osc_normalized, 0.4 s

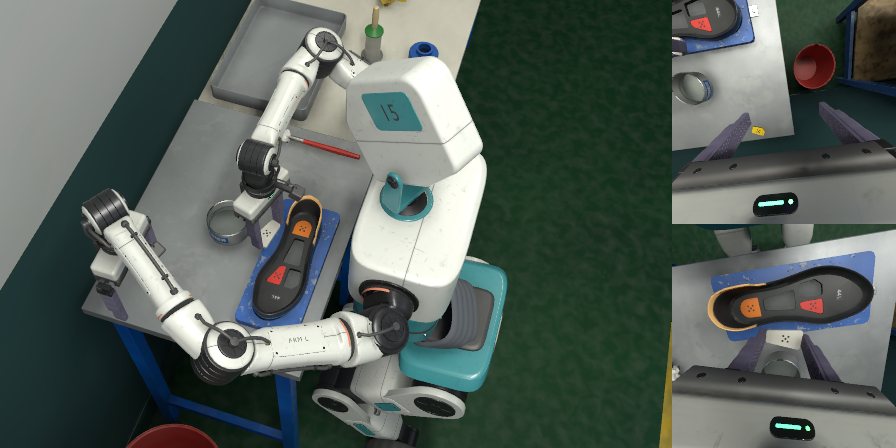R 352 28 83, -4 1 -100, 28 96 0, 65. L 520 279 191, 0 0 -100, 0 100 0, 128. Base. Camera -22 813 1530, 14 -50 -85, -95 -31 3

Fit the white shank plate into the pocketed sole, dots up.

[-0.167, -0.001, -0.046, 0.005, 0.013, 0.447, 0.17, 0.000, 0.000, 0.000, 0.000, 0.000, 0.000, -1.00, 0.000, 0.000, 0.000]
